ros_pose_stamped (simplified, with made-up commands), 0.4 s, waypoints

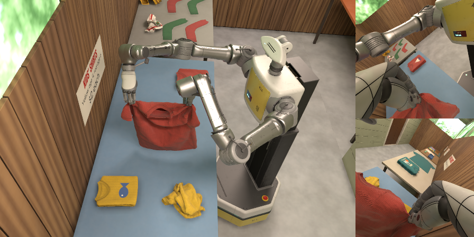R 791 -50 468, 0 2 -100, 27 96 2, 0, tips 18 49 134, 21 62 135, 9 60 136, -11 55 132. L 528 46 470, 0 1 -100, 42 91 0, 0, tips 19 -51 133, 19 -65 134, 6 -46 130, -11 -56 131. Base. Camera 946 1076 1590, -22 -63 -74, -96 29 4
right_pose: {position: {x: 0.7908, y: -0.0503, z: 0.4683}, orientation: {x: -0.135, y: -0.991, z: -0.008, w: 0.000}}
right_gripper: {position: 0.0000}
right_thumb: {thumb_x: 0.0183, thumb_y: 0.0488, thumb_z: 0.1340}
right_index: {index_x: 0.0215, index_y: 0.0620, index_z: 0.1346}
right_middle: {middle_x: 0.0086, middle_y: 0.0602, middle_z: 0.1363}
right_ring: {ring_x: -0.0109, ring_y: 0.0552, ring_z: 0.1317}
left_pose: {position: {x: 0.5281, y: 0.0456, z: 0.4701}, orientation: {x: -0.213, y: -0.977, z: -0.002, w: 0.002}}
left_gripper: {position: 0.0000}
left_thumb: {thumb_x: 0.0187, thumb_y: -0.0513, thumb_z: 0.1332}
left_index: {index_x: 0.0194, index_y: -0.0647, index_z: 0.1342}
left_middle: {middle_x: 0.0057, middle_y: -0.0457, middle_z: 0.1298}
left_ring: {ring_x: -0.0109, ring_y: -0.0564, ring_z: 0.1312}
base: {forward: 0.0000, left: 0.0000, turn_left: 0.000}

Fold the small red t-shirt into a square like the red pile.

right_pose: {position: {x: 0.8050, y: 0.0018, z: 0.4685}, orientation: {x: -0.159, y: -0.986, z: -0.052, w: -0.010}}
right_thumb: {thumb_x: 0.0243, thumb_y: 0.0919, thumb_z: 0.1060}
right_index: {index_x: 0.0208, index_y: 0.0387, index_z: 0.1238}
right_middle: {middle_x: 0.0056, middle_y: 0.0426, middle_z: 0.1273}
right_ring: {ring_x: -0.0109, ring_y: 0.0555, ring_z: 0.1317}
left_pose: {position: {x: 0.5386, y: 0.0992, z: 0.4696}, orientation: {x: -0.214, y: -0.977, z: 0.002, w: 0.001}}
left_gripper: {position: 0.0002}
left_thumb: {thumb_x: 0.0247, thumb_y: -0.0914, thumb_z: 0.1073}
left_index: {index_x: 0.0216, index_y: -0.0408, index_z: 0.1237}
left_middle: {middle_x: 0.0056, middle_y: -0.0439, middle_z: 0.1287}
left_ring: {ring_x: -0.0109, ring_y: -0.0566, ring_z: 0.1313}
